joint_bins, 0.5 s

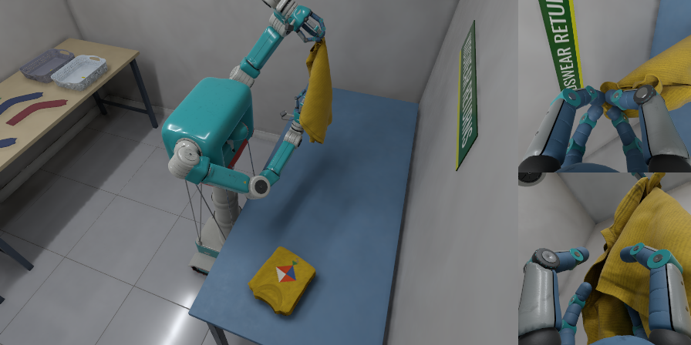R joints 58 -7 -59 76 57 50 82, 386 196 527, 19 42 88, 96 -25 -9, 49, tips 0 -31 123, 31 0 123, 0 31 123, -31 0 123. L joints 138 55 -60 81 -94 106 -79, 412 158 804, 82 0 -57, -41 -70 -59, 5, tips 0 10 119, 6 0 119, 0 -9 119, -7 0 119. Torso joints 538. Base. Camera 658 -967 1383, -27 60 -75, 93 37 -4

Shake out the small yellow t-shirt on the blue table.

128 128 128 128 128 128 128 99 128 128 128 128 128 128 128 128 128 128 128 128 128 128 128 128 128 128 128 0 128 128 128 128 128 128 128 128 128 128 128 128 128 128 128 128
